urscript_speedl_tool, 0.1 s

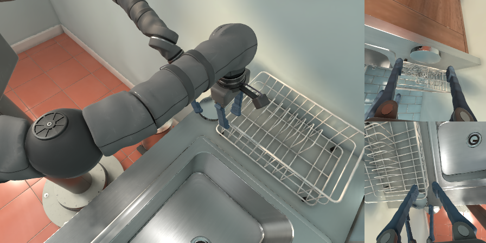R 176 508 326, 25 97 -4, -67 14 -73, 40. L 129 605 473, 64 69 -34, 46 0 89, 124. Camera 664, 6 86 51, 100 -7 0

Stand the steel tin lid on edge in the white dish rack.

speedl(in_tool([0.007, 0.000, 0.065, 0.00, 0.00, 0.00]), a=5) # right
rq_move(185) # right
speedl(in_tool([0.011, -0.004, 0.091, 0.00, 0.00, 0.00]), a=5) # left
rq_move(0) # left
